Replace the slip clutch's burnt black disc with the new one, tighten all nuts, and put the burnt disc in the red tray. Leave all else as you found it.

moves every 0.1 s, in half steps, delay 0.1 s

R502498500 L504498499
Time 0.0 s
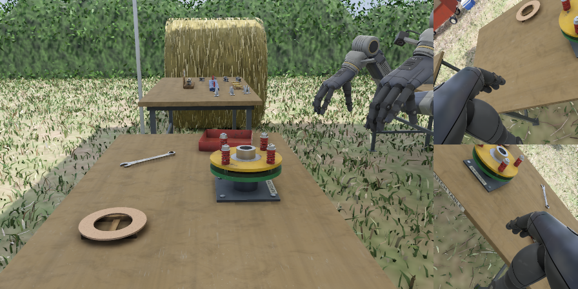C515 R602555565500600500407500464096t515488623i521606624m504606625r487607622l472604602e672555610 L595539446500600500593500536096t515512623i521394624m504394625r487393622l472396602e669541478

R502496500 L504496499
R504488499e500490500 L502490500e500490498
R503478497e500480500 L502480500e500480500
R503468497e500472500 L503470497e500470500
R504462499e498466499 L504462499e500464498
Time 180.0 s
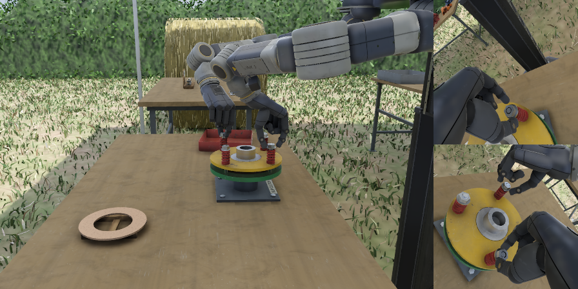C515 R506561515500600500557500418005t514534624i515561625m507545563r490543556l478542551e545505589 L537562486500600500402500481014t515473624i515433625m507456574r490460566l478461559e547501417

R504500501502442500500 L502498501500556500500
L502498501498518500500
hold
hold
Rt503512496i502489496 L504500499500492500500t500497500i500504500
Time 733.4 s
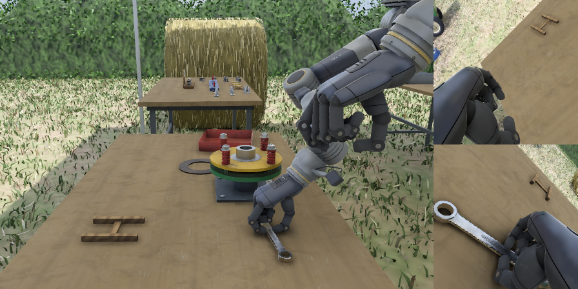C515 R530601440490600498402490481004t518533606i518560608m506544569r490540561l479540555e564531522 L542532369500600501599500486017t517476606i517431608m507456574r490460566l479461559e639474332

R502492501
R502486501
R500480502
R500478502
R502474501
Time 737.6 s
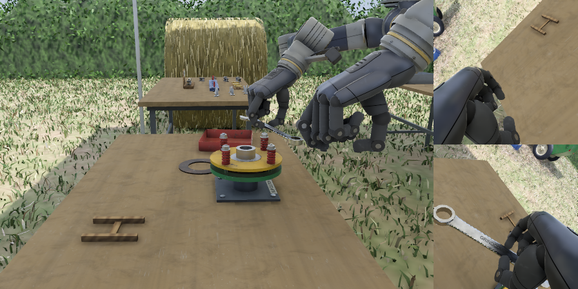C515 R528544453492600496411491455005t517533606i518560609m506545563r490543556l478542551e561504546 L542532369500600501599500486017t517476606i517431608m507456574r490460566l479461559e639481331

R503498503
hold
hold
hold
B501496504
B503488510
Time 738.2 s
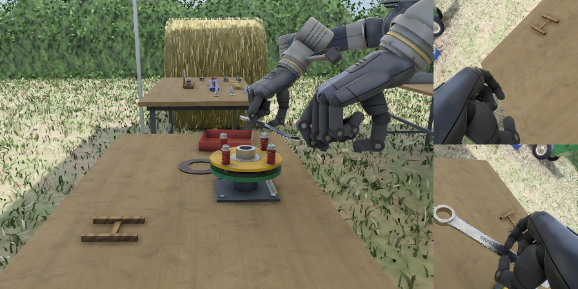C515 R528544453492600496411491455005t517533606i518560609m506545563r490543556l478542551e561504546 L542532369500600501599500486017t517476606i517431608m507456574r490460566l479461559e639482331

B506479517
B508470523
B510463529
B512456535
B514450541
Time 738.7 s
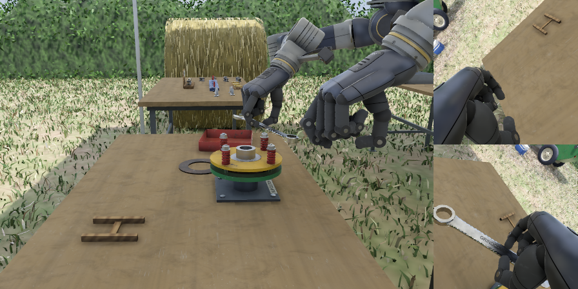C515 R525544457492600495415491449005t517533606i518560609m506545563r490543556l478542551e551504553 L545532375500600501600500493017t517476606i517431608m507456574r490460566l479461559e644481343

B516445545
B517441548
B518438550
B519436552
B520435553
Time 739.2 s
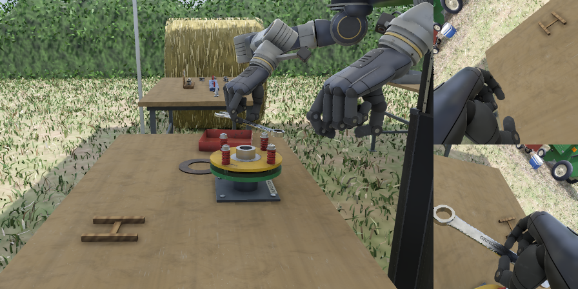C515 R516544466493600494425491435005t517533606i518560609m506545563r490543556l478542551e525504565 L550532388500600501599500511017t517476606i517431608m507456574r490460566l479461559e653481375

B519435553
B519437552
B518439550
B517442547
B515447544
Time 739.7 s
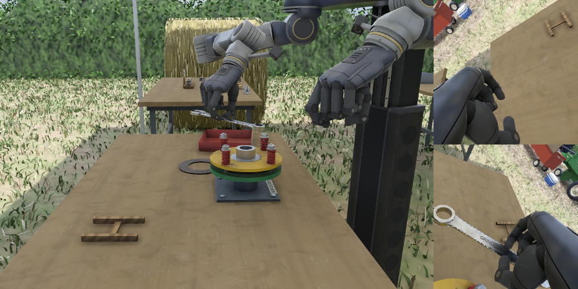C515 R503544475494600493440491421005t517533606i518560609m506545563r490543556l478542551e492504572 L552532405500600500595500531017t517476606i517431608m507456574r490460566l479461559e656482412

B514453539
B512459534
B510465528
Rt498505497i502491495 B507473522
B505481515
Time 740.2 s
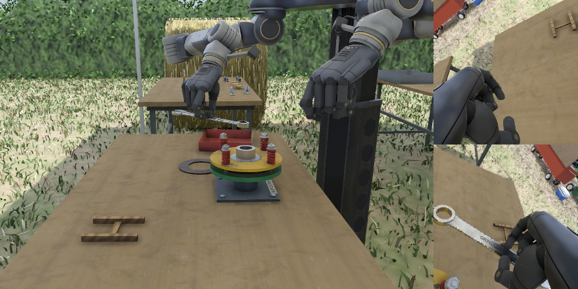C515 R493545478495600492452491413005t517533606i518560609m506545563r490543556l478542551e468504573 L551532417500600500590500544017t517476606i517431608m507456574r490460566l479461559e654482439

L506500501500500500500 B502490508
L506500499
hold
hold
Rt501505496i501494498
